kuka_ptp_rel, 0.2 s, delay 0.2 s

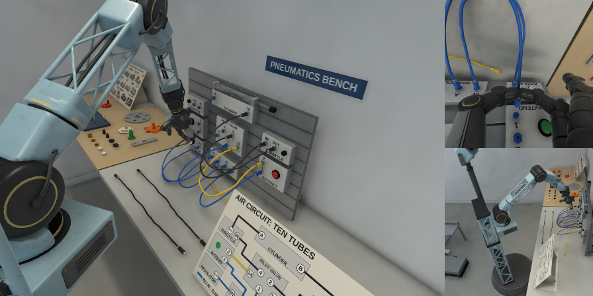R joints 7 50 16 92 -42 23 -23, 885 39 150, 36 -5 -93, 46 88 13, 0, tips 0 -11 160, 30 95 176, 0 8 162, -30 95 177. Torso joints 602. Base. Camera -202 -471 769, 84 25 -49, 31 -95 5

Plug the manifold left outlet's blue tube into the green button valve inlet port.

PTP_REL {A1 0.44, A2 0.05, A3 0.44, A4 -0.49, A5 0.22, A6 0.50, A7 -0.60}
